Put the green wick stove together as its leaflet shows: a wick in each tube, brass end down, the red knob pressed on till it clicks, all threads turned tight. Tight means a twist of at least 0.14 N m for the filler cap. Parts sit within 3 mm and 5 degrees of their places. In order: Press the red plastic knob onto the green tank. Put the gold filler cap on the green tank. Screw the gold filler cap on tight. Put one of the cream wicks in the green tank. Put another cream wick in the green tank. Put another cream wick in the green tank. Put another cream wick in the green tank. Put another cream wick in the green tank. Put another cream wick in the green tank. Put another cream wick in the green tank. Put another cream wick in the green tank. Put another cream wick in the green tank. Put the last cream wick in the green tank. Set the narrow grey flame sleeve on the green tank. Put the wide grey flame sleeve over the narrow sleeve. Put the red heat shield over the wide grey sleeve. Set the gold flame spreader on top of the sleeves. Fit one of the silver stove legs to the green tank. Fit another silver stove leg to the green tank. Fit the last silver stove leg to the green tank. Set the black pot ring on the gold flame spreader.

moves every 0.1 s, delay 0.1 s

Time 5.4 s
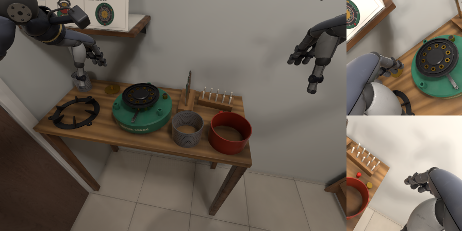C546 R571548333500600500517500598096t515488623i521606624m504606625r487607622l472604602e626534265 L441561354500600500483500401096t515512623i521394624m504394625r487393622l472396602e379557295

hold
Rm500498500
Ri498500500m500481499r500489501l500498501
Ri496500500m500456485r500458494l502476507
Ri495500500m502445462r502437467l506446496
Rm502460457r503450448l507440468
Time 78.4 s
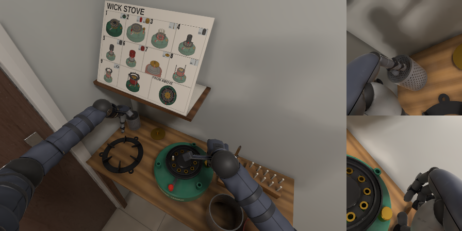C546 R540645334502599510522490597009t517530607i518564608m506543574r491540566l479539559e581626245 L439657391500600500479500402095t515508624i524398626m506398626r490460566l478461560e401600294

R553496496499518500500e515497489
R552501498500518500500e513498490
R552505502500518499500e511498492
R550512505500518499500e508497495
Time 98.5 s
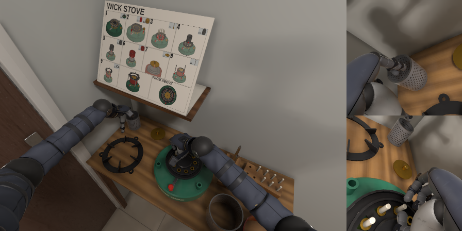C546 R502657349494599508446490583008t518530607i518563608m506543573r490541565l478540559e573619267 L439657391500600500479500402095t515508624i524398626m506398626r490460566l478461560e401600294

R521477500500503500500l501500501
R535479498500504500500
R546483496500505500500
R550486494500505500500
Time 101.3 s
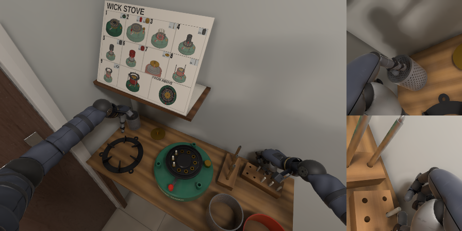C546 R597671339497600509471491595007t518531606i518563608m506543574r490540566l479539560e616604236 L439656391500600500479500402095t515508624i524398626m506398626r490460566l478461560e401600294

R500510500t500502499i500498499m500500499r500500498l500500498
R500507500t500499500i500501500m500500502r500500501l500500501
Rt500499501i500501501
Rt500499501
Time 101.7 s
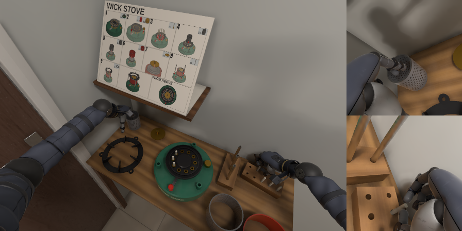C546 R597675339497600509471490595005t518532606i518562607m506543574r490540565l479539559e615605237 L439656391500600500479500402095t515508624i524398626m506398626r490460566l478461560e401600294

hold
Rt500504500i500496500
Rt500505500i500495500
Ri501494500
Ri501494500
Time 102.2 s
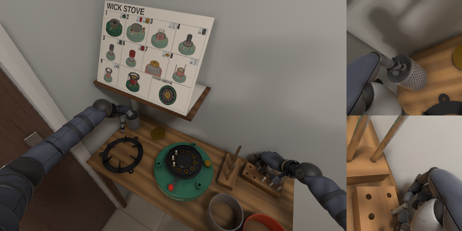C546 R597675339497600509471490595001t518536606i518559608m506544574r490540566l478539559e615605237 L439656391500600500479500402095t515508624i524398626m506398626r490460566l478461560e401600294

Ri501494500
Rt500497500i500499499
R500499500t500499499i500499498m500500498r500500498l500500499
R500493500t500500498m500500497r500500497l500500497
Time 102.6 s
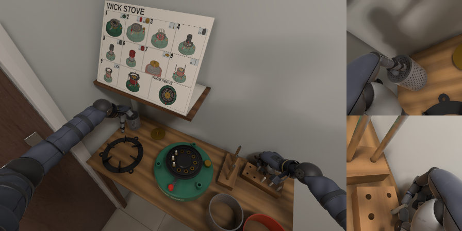C546 R597675339497600509471490595000t517535607i519555608m506544574r490540566l478539559e615605237 L439656391500600500479500402095t515508624i524398626m506398626r490460566l478461560e401600294

R500485500t500503499i500497499m500500497
R499474500m500500497r500501498l501501498
R498466500500499500500m500500497r500501498l501501498
R492464499500495500500
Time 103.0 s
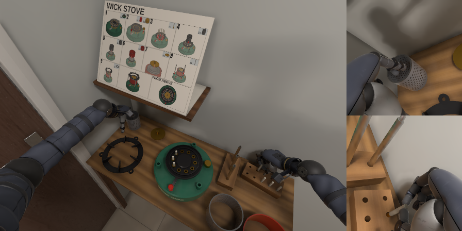C546 R597667339497600509471490595000t517535606i519554608m506544570r490541562l479540556e619602235 L439656391500600500479500402095t515508624i524398626m506398626r490460566l478461560e401600294

R482467498500490500500m500500498
R468470497500486500500
R456472496500484500500r500500499
R449476496500483500500
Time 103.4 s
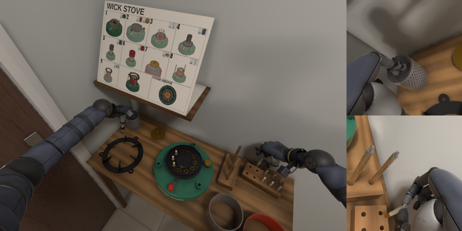C546 R587653338496600509456490589000t517535606i519554608m506544568r490541561l479540555e621598237 L439656391500600500479500402095t515508624i524398626m506398626r490460566l478461560e401600294

R448478496500483500500
R447481495499482501500
R447483495500482501500
R447484496500482501500
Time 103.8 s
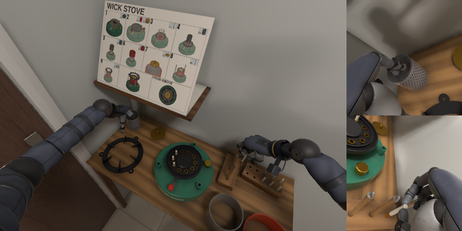C546 R564644336494600507435490575000t517535606i519554608m506544568r490541561l479540555e618600245 L439656391500600500479500402095t515508624i524398626m506398626r490460566l478461560e401600294

R446486495500483500500
R445487495500483500500
R445489495500483500500
R445491496500482500500
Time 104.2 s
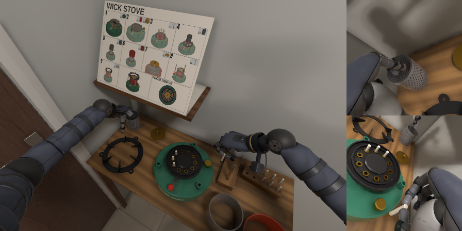C546 R538638333492600506416490554000t517535606i519554608m506544568r490541561l479540555e610604256 L439656391500600500479500402095t515508624i524398626m506398626r490460566l478461560e401600294

R445495495499482501500
R445499495499483501500
R446504495500483500500
R452512496501484500500
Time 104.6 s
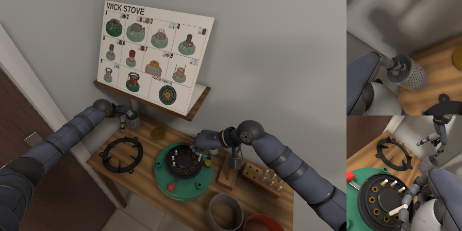C546 R517637331491600503406490533000t517535606i519554608m506544568r490541561l479540555e596606269 L439656391500600500479500402095t515508624i524398626m506398626r490460566l478461560e401600294

R462519497500486500500
R478521498500491501500
R492517499500495501500
R500510499
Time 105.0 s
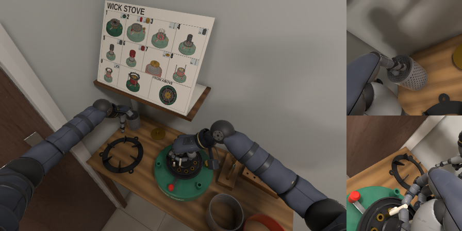C546 R504644330490600501402490516000t517535606i519554608m506544568r490541561l479540555e588609273 L439657391500600500479500402095t515508624i524398626m506398626r490460566l478461560e401600294

hold
hold
hold
R501501499
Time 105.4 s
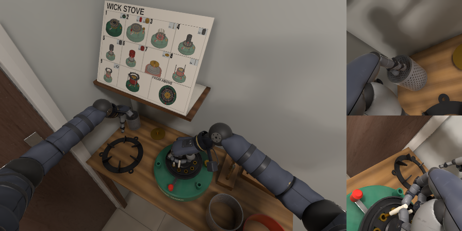C546 R504646330490599501402490515000t517535606i519554608m506544568r490541561l479540555e588609273 L439656391500600500479500402095t515508624i524398626m506398626r490460566l478461560e401600294

R502502499
R502502499
hold
hold
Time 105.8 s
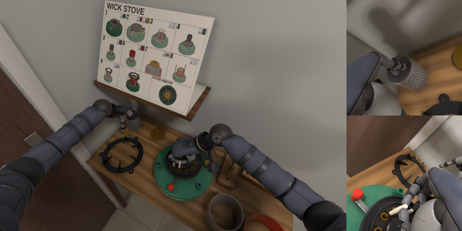C546 R504647330490599501402490515000t517535606i519554608m506544568r490541561l479540555e588609272 L439656391500600500479500402095t515508624i524398626m506398626r490460566l478461560e401600294

hold
R501503500
R501506499
hold
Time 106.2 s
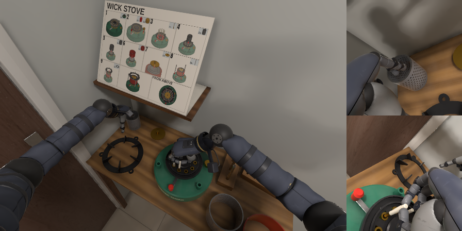C546 R505648329490599501402490515000t517536606i519554608m506544568r490541561l479540555e588610272 L439656391500600500479500402095t515508624i524398626m506398626r490460566l478461560e401600294

hold
Ri501497499
hold
R500502501
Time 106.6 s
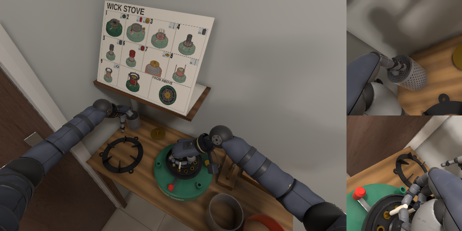C546 R505648329490599501402490515000t517535606i519554608m506544568r490541561l479540555e588610272 L439656391500600500479500402095t515508624i524398626m506398626r490460566l478461560e401600294

R499512501
R498522501
R498525500
R499522500
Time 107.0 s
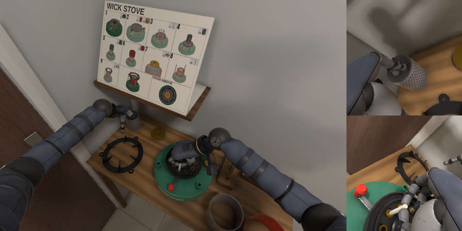C546 R504654330490599501402490515000t517535606i519554608m506544568r490541561l479540555e586612270 L439656391500600500479500402095t515508624i524398626m506398626r490460566l478461560e401600294

R500513500
hold
hold
hold
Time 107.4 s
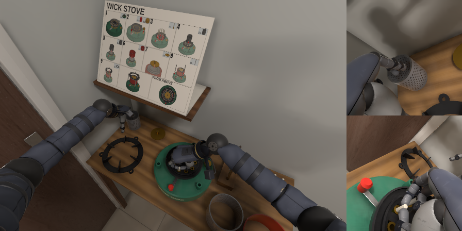C546 R504659330490599501402490515000t517535606i519554608m506544568r490541561l479540555e585613270 L439656391500600500479500402095t515508624i524398626m506398626r490460566l478461560e401600294

Rt501501500i500499499
Rt500500499i500499500
Rt500498500i500502500
Rt500497501i500503500
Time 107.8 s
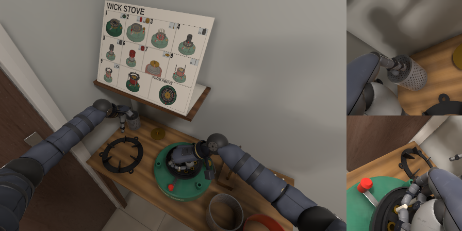C546 R504659330490599501402490515000t517534606i519555609m506544568r490541561l479540555e585613270 L439656391500600500479500402095t515508624i524398626m506398626r490460566l478461560e401600294

Rt500496502i500504500
Rt500495501i499508500m500500502r500500501l500500501
Rt500498499m500500504r500500502l500500502
Rm500500504r500500504
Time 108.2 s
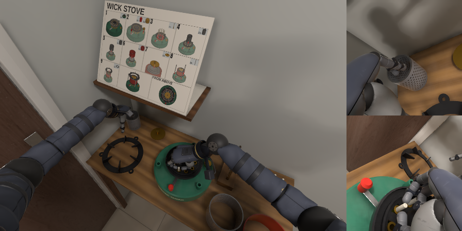C546 R504659330490599501402490515008t517529607i519562608m506544570r490541562l479540556e585613270 L439656391500600500479500402095t515508624i524398626m506398626r490460566l478461560e401600294

Rm500500504r500499503l500500502
Rr500500502
R500496500i499500499r500500502l500500501
R500489500l500499501
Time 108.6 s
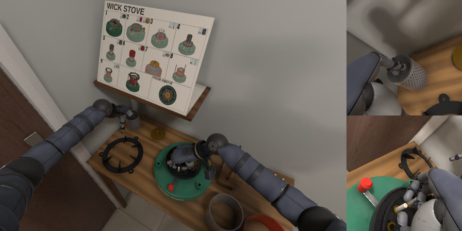C546 R504659330490599501402490515009t517530606i518564608m506544574r490540565l478540558e586612270 L439656391500600500479500402095t515508624i524398626m506398626r490460566l478461560e401600294

R505480500500503500500
R514472500500508500500
R526468500500512500500l500500501
R539470499500515500500
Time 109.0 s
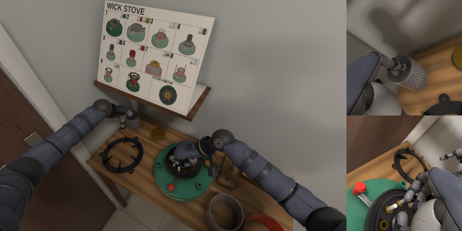C546 R510648330490599502404490525009t517530606i518564608m506544574r490540566l478539559e592610268 L439657391500600500479500402095t515508624i524398626m506398626r490460566l478461560e401600294

R549475498500517500500
R554481499500517500500
R556489499500517500500
R556495499499517500500
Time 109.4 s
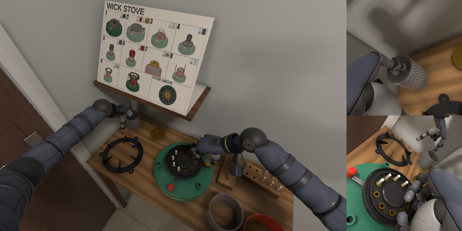C546 R532639330491599505413490549009t517530606i518564608m506544574r490540566l478540559e607605257 L439656391500600500479500402095t515508624i524398626m506398626r490460566l478461560e401600294

R556502499499516500500
R556507498500516500500
R556513498500516499500
R554518498500515499500
